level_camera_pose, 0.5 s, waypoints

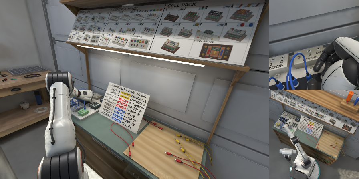R -455 600 1090, -31 72 61, 88 -1 47, 10, tips 24 44 155, 25 89 157, 9 61 105, -14 58 92, -31 56 82. Base. Camera 662, 3 40 91, 100 -6 0
R386650523469572561588499547010t500500500i500500500m500500500r500500500l500500500 B500500500

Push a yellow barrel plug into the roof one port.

R393624513470565570586488549009r500499501l501499502
